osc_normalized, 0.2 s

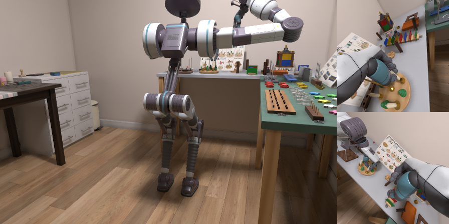R 500 -345 1148, 0 0 -100, 96 30 0, 30, tips 21 33 153, 34 83 155, 9 83 154. L 624 -142 927, 0 -2 -100, -56 83 -2, 0, tips 22 -46 153, 34 -67 155, 8 -65 154. Base. Camera -1533 -490 1032, 91 33 -26, 34 -94 -2

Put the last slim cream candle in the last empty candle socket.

[0.000, 0.000, 0.000, 0.000, 0.000, 0.000, 0.50, 0.000, 0.000, 0.000, 0.000, 0.000, 0.000, 0.000, 0.000, 0.000, -0.004, 0.007, -0.030, -0.002, 0.004, -0.002, 1.00, 0.000, 0.012, 0.006, 0.000, 0.000, 0.000, 0.001, -0.008, 0.006, 0.000, 0.000, 0.000]
